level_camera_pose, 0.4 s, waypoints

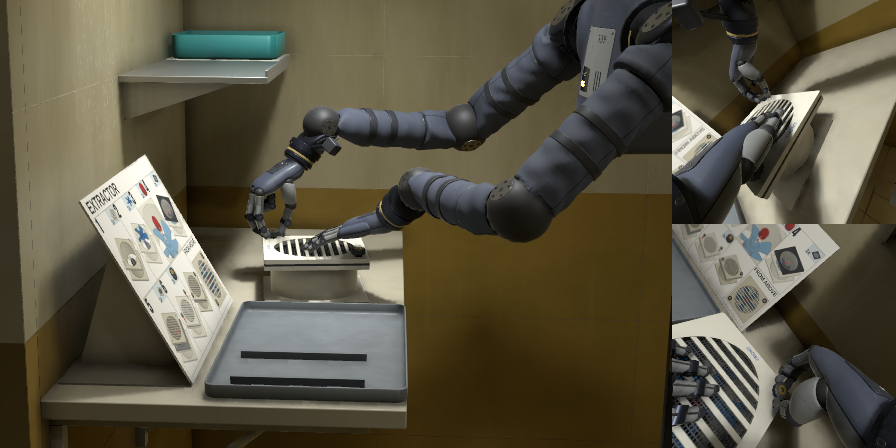R -116 465 2065, 0 100 0, -93 0 -37, 17, tips 13 29 124, 24 61 125, 6 61 125, -9 41 58, -21 41 53. L 47 513 1957, -10 98 18, 82 18 -54, 30, tips 55 -104 75, 27 -144 97, 5 -154 101, -18 -145 97, -40 -122 85. Camera 563, 0 21 98, 100 -1 0
R471616766500600500407500463017t500500500i500500500m500500500r500500500l500500500 L512628739490598518582518446030t500500500i500500500m500500500r500500500l500500500

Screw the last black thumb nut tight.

R470616766500600500409500542002t504517495i499493498m500493497r499501499l500501499 L512630739494598517583514446029t500500501m500503503r499512511l500501500
